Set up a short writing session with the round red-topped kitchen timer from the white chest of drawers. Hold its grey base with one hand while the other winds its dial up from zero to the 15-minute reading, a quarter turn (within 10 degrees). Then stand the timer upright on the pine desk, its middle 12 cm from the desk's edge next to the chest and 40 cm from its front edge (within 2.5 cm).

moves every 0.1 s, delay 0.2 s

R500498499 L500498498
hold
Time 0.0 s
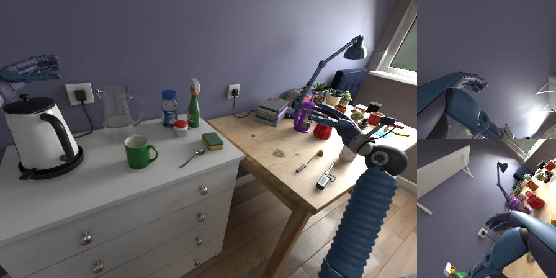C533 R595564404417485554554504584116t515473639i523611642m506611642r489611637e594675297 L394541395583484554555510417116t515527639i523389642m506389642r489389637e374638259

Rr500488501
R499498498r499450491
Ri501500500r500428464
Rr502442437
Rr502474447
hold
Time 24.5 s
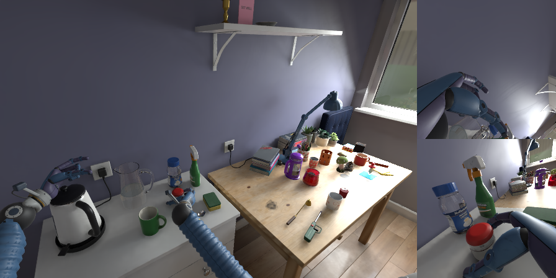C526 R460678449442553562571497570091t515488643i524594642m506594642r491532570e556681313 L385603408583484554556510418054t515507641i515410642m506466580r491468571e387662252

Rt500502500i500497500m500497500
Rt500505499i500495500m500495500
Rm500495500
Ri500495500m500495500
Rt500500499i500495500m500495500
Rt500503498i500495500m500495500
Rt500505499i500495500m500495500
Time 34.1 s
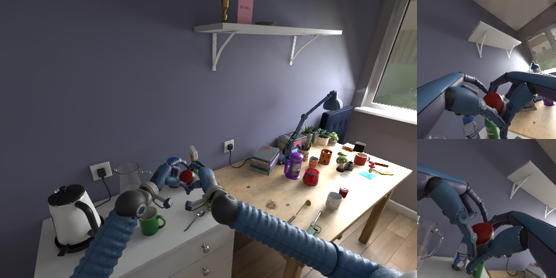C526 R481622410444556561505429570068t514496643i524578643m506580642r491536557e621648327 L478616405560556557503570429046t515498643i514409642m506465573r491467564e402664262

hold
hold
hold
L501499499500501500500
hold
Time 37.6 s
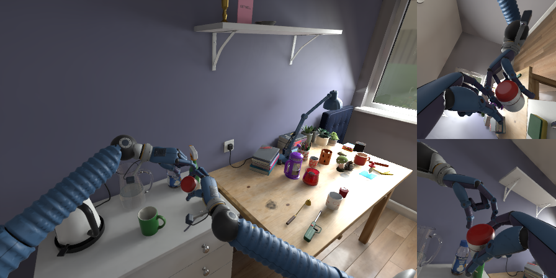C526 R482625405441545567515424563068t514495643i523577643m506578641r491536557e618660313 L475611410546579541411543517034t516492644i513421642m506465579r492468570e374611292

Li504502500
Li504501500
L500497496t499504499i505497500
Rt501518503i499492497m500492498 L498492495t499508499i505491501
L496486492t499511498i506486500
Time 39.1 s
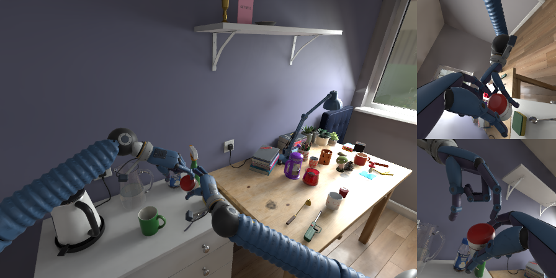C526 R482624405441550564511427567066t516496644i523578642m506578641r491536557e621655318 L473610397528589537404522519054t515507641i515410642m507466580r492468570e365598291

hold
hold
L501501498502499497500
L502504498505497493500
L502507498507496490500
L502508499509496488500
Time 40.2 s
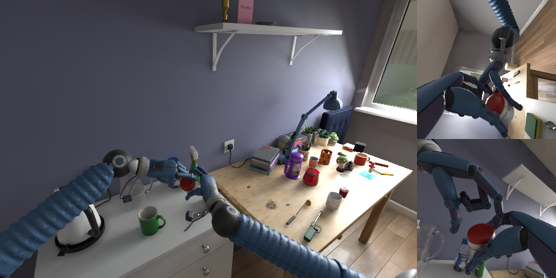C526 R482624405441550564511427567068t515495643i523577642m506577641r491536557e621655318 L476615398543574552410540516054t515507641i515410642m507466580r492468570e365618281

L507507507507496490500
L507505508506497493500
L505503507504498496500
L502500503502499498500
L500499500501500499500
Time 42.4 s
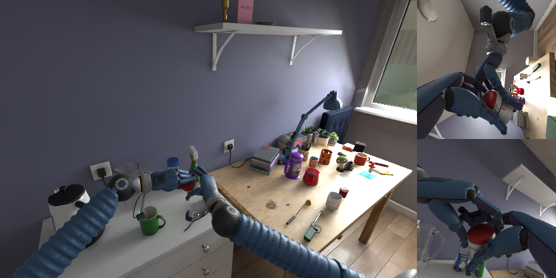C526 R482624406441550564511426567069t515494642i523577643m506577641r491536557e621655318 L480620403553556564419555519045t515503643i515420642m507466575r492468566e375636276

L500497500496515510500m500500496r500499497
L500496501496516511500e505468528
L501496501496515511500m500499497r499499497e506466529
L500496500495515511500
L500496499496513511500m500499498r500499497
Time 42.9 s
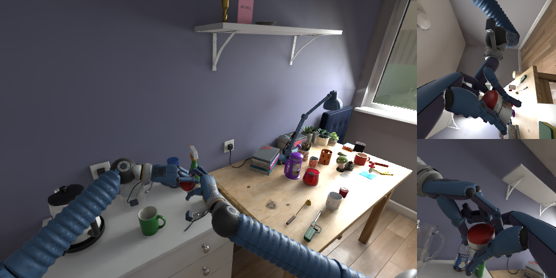C526 R482624405441550564511427567069t515494642i522577643m506577641r491536557e621656318 L480620403557566549418545535046t515504643i515420642m507466570r492466561e376626285

L501496500497511510500m500498498r500498498
L500497499498507507500
hold
L499497498499501501500
hold
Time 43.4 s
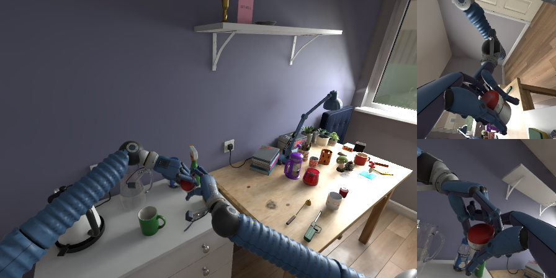C526 R482624405441550564511427567069t515494642i522577643m506577641r491536557e620655317 L480620403553578533420533550047t515504643i515420642m507463566r491464557e379613295

hold
L500498498t501492502i501511499
Lt500497501i500504500
L500498498t500501500i500499500
Lt500501501
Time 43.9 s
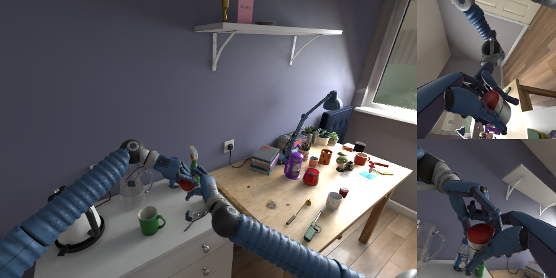C526 R482624405441550564511427567069t515494642i522577643m506577641r491536557e621656318 L480620402552579532420533550048t515504643i515420643m507463566r491464557e380612296

Lt500502502
Rt500514503i499490498m501491497 Li500499500
Lt500502498i500497500
Lt500502498i500496500m500500501r500500501
Lt500503498i500494500m500502506r500502506
Lt500502500i500493500m500503509r500502506
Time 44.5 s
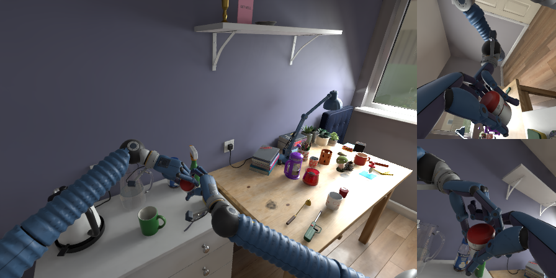C526 R482624405441550564511427567069t515494642i523577643m507577641r491536557e620656318 L480620402553579532420533550053t515508643i515417642m507463566r491464557e380612296

Lt500502502m500502509r500502507
Lt500500499m500500507r500502506
L499497498t500499498m500500505r500502505
L497490498t500497498r500502504
L495482497t500497499
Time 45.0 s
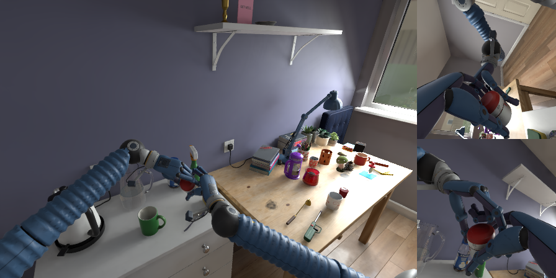C526 R482624405441550564511427567069t515494642i523577643m507577641r491536557e621656318 L480620402553579532420533550058t515511644i515409642m507466577r491467567e380612296

L490476493
L486473489e489489498
L481473484e483489493
R501498500 L478474481e481492490
R509502506498502501500 L478478480e482495489
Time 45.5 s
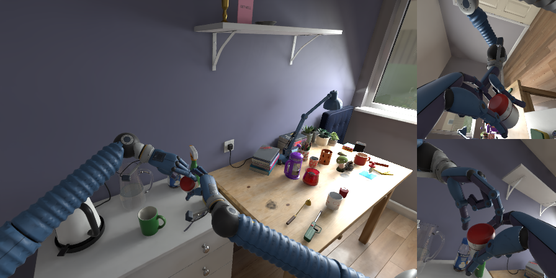C526 R482624405441550564511427567069t515494642i523577643m507577641r491536557e620656317 L476611400552579532420533550055t515508641i515409642m507466580r491469570e376609295

R519508514496504503500t502514503 L482481482e486496491
R528512522494506505500 L486484486e490496493
R534514528493507506500 L489487489e493497495
R537516531493508506500 L494492493e497499498
R538518531493509506500 Le500499501
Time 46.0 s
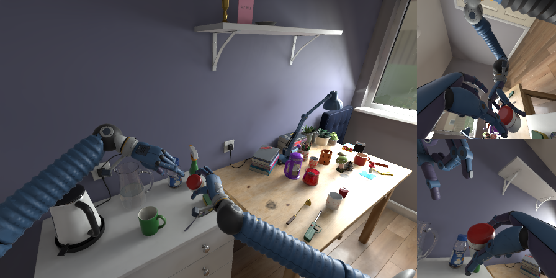C526 R491629413443551564519432571069t516494642i523577643m507577641r491536557e625654314 L466601392552579532420533550055t515508641i515409642m507466580r491469570e366605289

R538517531492509506500
R538517531492508506500e507497495
R538516531492508505500e507495498
R538517531492509505500e504497499
R538516531492509506500t499514503e502498500
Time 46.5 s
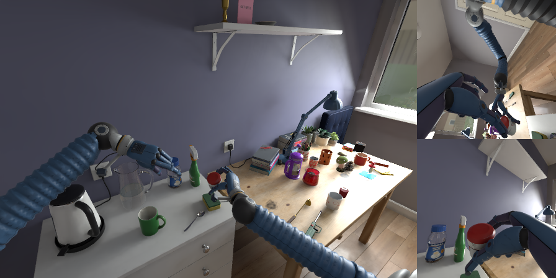C526 R509638429445554564534444576069t516494642i523577643m507577641r491536557e629653310 L465599391553579532420533550055t515508641i515409642m507466580r491469570e365605288

R538516531492509506500e502497502
R539516531492509506500e502497504
R539516532493508505500e501497505
R538519531493508505500e499497506
R537519530493508505500e498497507
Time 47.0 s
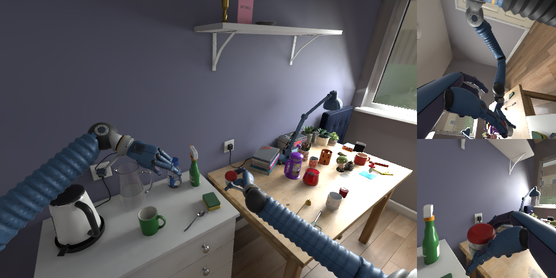C526 R531650448449558564553462576069t514494642i523577643m507577641r491536557e631651310 L465599390553579532420533550055t515508641i515409642m507466580r491469570e365605288

R536523529493507505500e497499508
R535526528494507505500e496500508
R533530526494506504500
R531531525495506503500
R529535523496505503500e489505507
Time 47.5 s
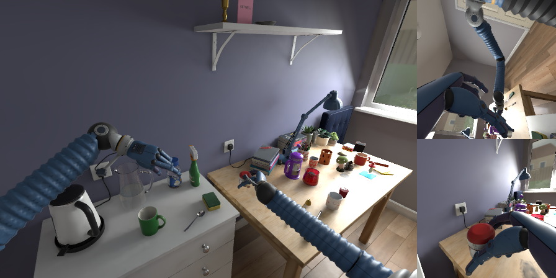C526 R550664464451561563565477573069t514494642i523577643m507577641r491536557e631649313 L465599390553579532420533550055t515508641i515409642m507466580r491469570e364605288

R526538520497504502500e489506507
R523537517498502501500t502514503e488507506
R518535514e486509505
R513528509500501500500e487508504
R508520505
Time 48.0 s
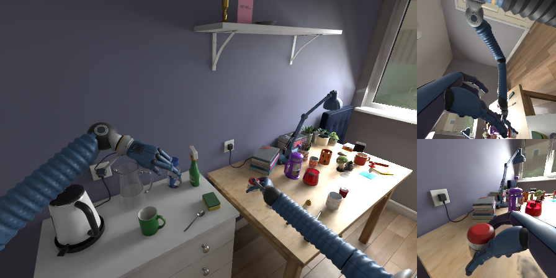C526 R563682475452563562570484570069t515494642i523577643m507577641r491536557e627652315 L465599390552579532420533550055t515508641i515409642m507466580r491469570e364605288

R504509502500501500500
hold
hold
hold
hold
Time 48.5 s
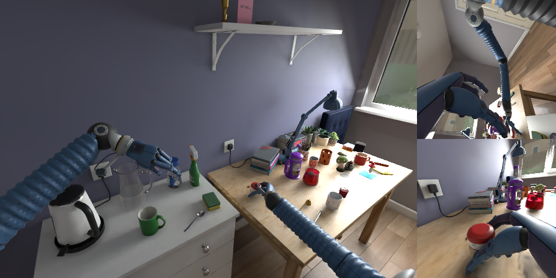C526 R567692478453563562571485569069t516494642i523577643m507577641r491536557e623654315 L465600390553579532420533550055t515508641i515409642m507466580r491469570e364605288

hold
L499498498
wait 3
R500499499
R500501499t500514503i500491499
R500503498
R500503498
R500503499
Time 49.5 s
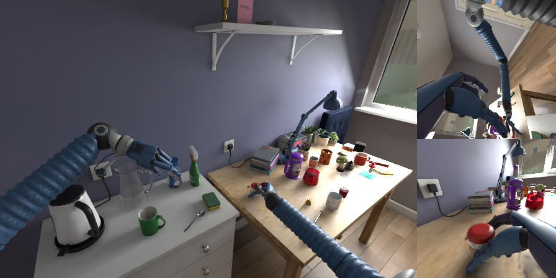C526 R567693479453563562571485569069t515494642i523578643m507577641r491536557e623655315 L465599390553579532420533550055t515508641i515409642m507466580r491469570e364605288

R500503499
R499503498
R500503498
R500497499
hold
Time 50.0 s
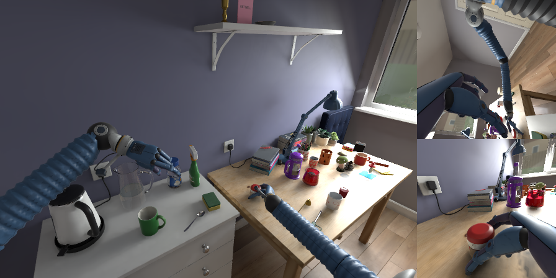C526 R567696478453563562571485569069t516494642i523578643m507578641r491536557e621656315 L465599390553579532420533550055t515508641i515409642m507466580r491469570e364605288

hold
hold
hold
hold
Rt500509502i499494499m500494498
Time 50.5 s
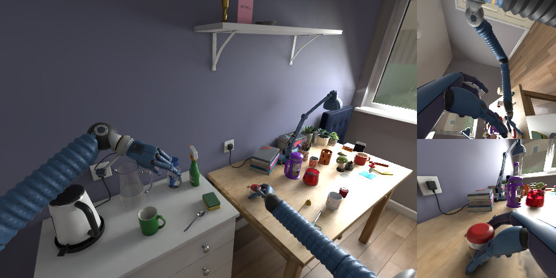C526 R567696479453563562571485569069t515494642i523578643m507578641r491536557e621656315 L465600390553579532420533550055t515508641i515409642m507466580r491469570e364605288

Rt500502501i500498500m500498500
Rt500499501i500501500m500501500
Rt500498502
Rt500499502i500501500m500501500
Rt500506500i500501500m500501500
Rt499497498i500504500m500504500
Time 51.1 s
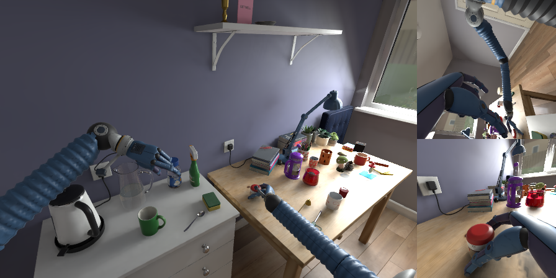C526 R567695479453563562571485569072t516492644i523579643m507579641r491536557e621656315 L465599390553579532420533550055t515508641i515409642m507466580r491469570e364605288

Rt499492497i500508500m500509501r500498505
Rt499487496i500510499m499512501r500498506
Rt499490496i500510499r500499508
Rt499493497i500506499r500499507
Rr500498506
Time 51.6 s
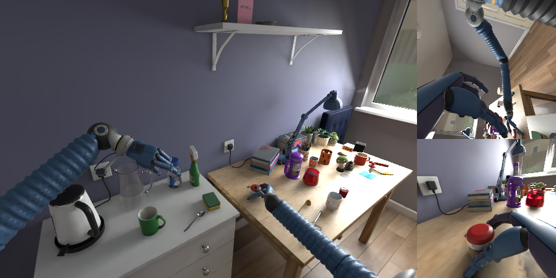C526 R567696479453563562571485569091t516483641i523589643m507590642r491534563e621656315 L465600390553579532420533550055t515508641i515409642m507466580r491469570e364605288

R501495496t499498499
R507487488t499500500r500499502
R514477481t499497497
R519466475t500502500e532482485
R519459473t501505502e536476484
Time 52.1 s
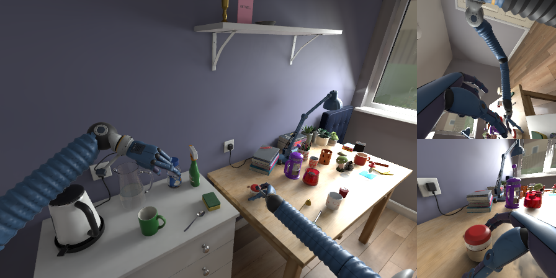C526 R570691474453563562571485569099t514479639i524593642m506592642r491531570e626654311 L465600390553579532420533550055t515508641i515409642m507466580r491469570e364605288

R517456475t501506503e534474486
R515457479t500504501e529475489
R511464483t500503500e523479492
R508474487t500503500
R504485493t500502502
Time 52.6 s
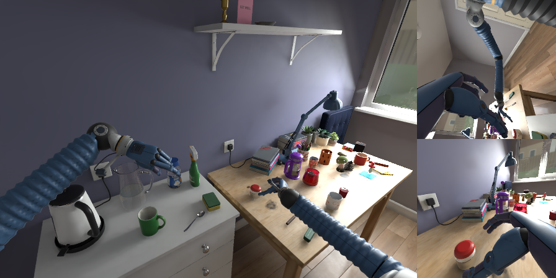C526 R579672463453563562571485569092t515486641i524593642m506593642r491531570e643642304 L465600390553579532420533550055t515508641i515409642m507466580r491469570e364605288

Rt500502503
Rt500503500
Rt500503499
hold
Rt499497498
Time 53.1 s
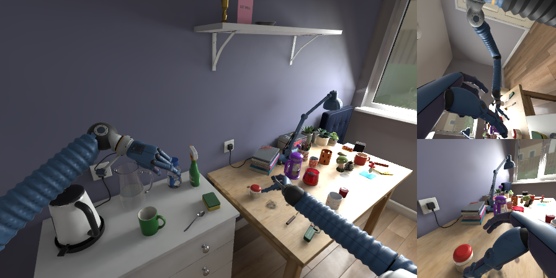C526 R580668462453563562571485569088t515490642i524593642m506593642r491531570e645640303 L465600390553579532420533550055t515508641i515409642m507466580r491469570e364605288

Rt500502498
hold
hold
hold
hold
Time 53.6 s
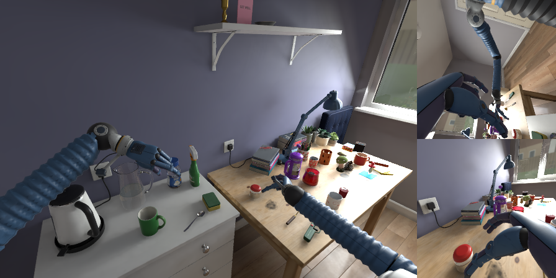C526 R580668462453563562571485569088t515490641i524593642m506593642r491531570e645640303 L465600390553579532420533550055t515508641i515409642m507466580r491469570e364605288

hold
hold
hold
hold
hold
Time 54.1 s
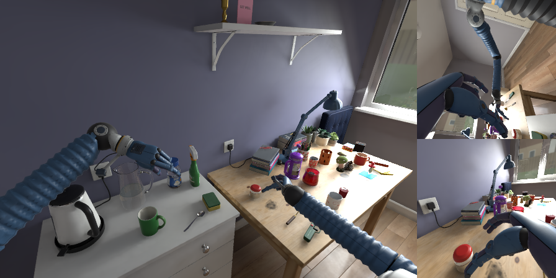C526 R580668462453563562571485569088t515490641i524593642m506593642r491531570e645640303 L465600390553579532420533550055t515508641i515409642m507466580r491469570e364605288

hold
hold
hold
hold
hold
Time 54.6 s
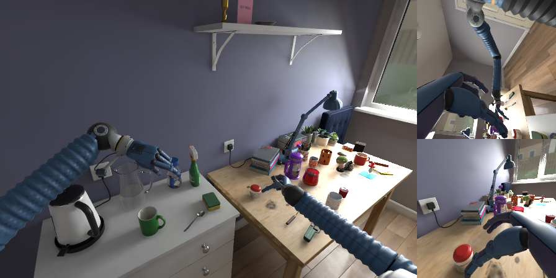C526 R580668462453563562571485569088t515490641i524593642m506593642r491531570e645640303 L465600390553579532420533550055t515508641i515409642m507466580r491469570e364605288

done
